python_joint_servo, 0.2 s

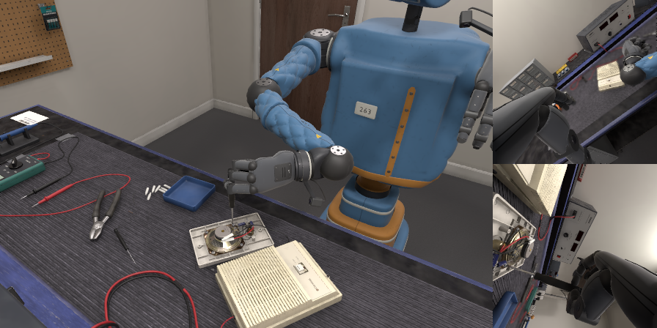R joints 87 7 -92 73 -4 -116 28, 652 -185 141, 8 -97 -23, 96 2 27, 0, tips 17 34 108, 25 55 109, 6 45 63, -14 43 56. L joints 115 51 -67 125 85 -104 71, 438 202 280, 0 0 -100, -100 0 0, 96, tips 17 13 122, 29 -106 123, 6 -107 125, -18 -107 121. Torso joints 328. Camera 1105 159 548, -69 -46 -55, -55 83 0
right.servo_j([1.515, 0.128, -1.611, 1.269, -0.065, -2.017, 0.495])
right.gripper.move(0.000)
right.move_thumb(0.017, 0.034, 0.108)
right.move_index(0.025, 0.055, 0.109)
right.move_middle(0.006, 0.045, 0.063)
right.move_ring(-0.014, 0.043, 0.056)
left.servo_j([2.000, 0.883, -1.167, 2.176, 1.480, -1.808, 1.241])
left.gripper.move(0.096)
left.move_thumb(0.017, 0.013, 0.122)
left.move_index(0.029, -0.106, 0.123)
left.move_middle(0.006, -0.107, 0.125)
left.move_ring(-0.018, -0.107, 0.121)
torso.move(0.328)

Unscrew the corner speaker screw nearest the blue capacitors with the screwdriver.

right.servo_j([1.510, 0.128, -1.613, 1.269, -0.067, -2.016, 0.499])
right.move_thumb(0.019, 0.040, 0.106)
right.move_index(0.024, 0.048, 0.104)
right.move_ring(-0.013, 0.043, 0.056)
left.servo_j([2.000, 0.883, -1.168, 2.176, 1.479, -1.808, 1.240])
